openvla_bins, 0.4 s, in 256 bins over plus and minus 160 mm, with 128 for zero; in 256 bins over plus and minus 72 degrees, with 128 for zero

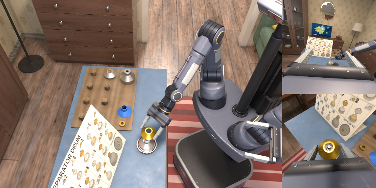R 38 181 1250, -52 83 22, -70 -56 45, 75. L 373 156 898, -96 -16 22, 26 -81 53, 110. Base. Camera 1213, 0 -62 -78

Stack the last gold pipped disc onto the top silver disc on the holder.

123 145 140 128 128 128 147 128 128 128 128 128 128 255 128 128 128
